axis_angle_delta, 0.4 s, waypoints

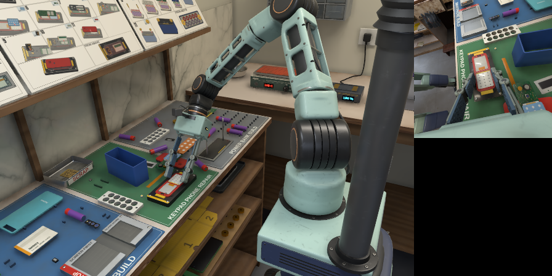R 432 -30 39, 1 67 -74, 100 -1 0, 45. Base. Camera -89 671 623, 45 -76 -47, -87 -49 -4

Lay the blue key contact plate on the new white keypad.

position: 0.8 -0.6 1.2; rotation: -0.31 0.58 -0.75 0.4
base: 0.0 0.1 0.0
